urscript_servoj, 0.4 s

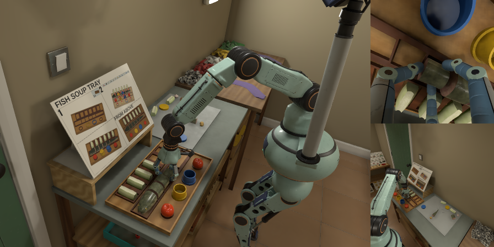R joints -42 56 79 -7 40 -42, 420 405 34, 0 0 -100, 2 100 0, 39, tips 0 -25 146, 26 13 147, -26 13 147. Torso joints 291. Base. Camera 94 1201 885, 27 -78 -56, -91 -40 11
servoj([-0.7348, 0.9791, 1.3760, -0.1250, 0.6979, -0.7278])
rq_move(185)
set_thumb([0.000, -0.025, 0.146])
set_index([0.026, 0.013, 0.147])
set_middle([-0.026, 0.013, 0.147])
set_torso([0.291])
set_base([0.000, 0.000, 0.0000])

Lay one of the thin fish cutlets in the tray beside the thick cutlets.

servoj([-0.7347, 0.9802, 1.3762, -0.1259, 0.6961, -0.7269])
rq_move(181)
set_thumb([0.000, -0.027, 0.146])
set_index([0.028, 0.014, 0.147])
set_middle([-0.028, 0.014, 0.147])
